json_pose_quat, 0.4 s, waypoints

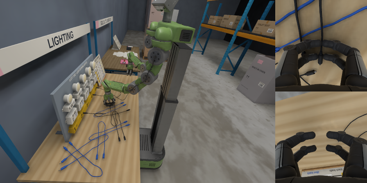R 271 -485 919, 0 0 -100, 18 98 0, 22, tips 18 -19 131, 18 19 131, -18 19 131, -18 -20 131. L 439 -27 779, -11 -2 -99, 97 22 -11, 0, tips 19 9 131, 18 -6 132, -18 -14 130, -18 13 131. Base. Camera 239 1014 1636, -5 -84 -54, -100 0 10
{"right": {"position": [0.271, -0.485, 0.919], "rotation": [0.001, 0.090, 0.996, 0.002], "gripper": 0.022, "thumb": [0.018, -0.019, 0.131], "index": [0.018, 0.019, 0.131], "middle": [-0.018, 0.019, 0.131], "ring": [-0.018, -0.020, 0.131]}, "left": {"position": [0.439, -0.027, 0.779], "rotation": [0.036, -0.622, -0.781, 0.044], "gripper": 0.000, "thumb": [0.019, 0.009, 0.131], "index": [0.018, -0.006, 0.132], "middle": [-0.018, -0.014, 0.130], "ring": [-0.018, 0.013, 0.131]}, "base": [0.000, 0.000, 0.000]}

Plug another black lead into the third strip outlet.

{"right": {"position": [0.271, -0.485, 0.918], "thumb": [0.018, -0.020, 0.131], "middle": [-0.018, 0.020, 0.131], "ring": [-0.018, -0.019, 0.131]}, "left": {"position": [0.438, -0.027, 0.778], "thumb": [0.019, -0.007, 0.120], "index": [0.018, 0.017, 0.114], "middle": [-0.018, 0.009, 0.116], "ring": [-0.018, -0.010, 0.116]}}
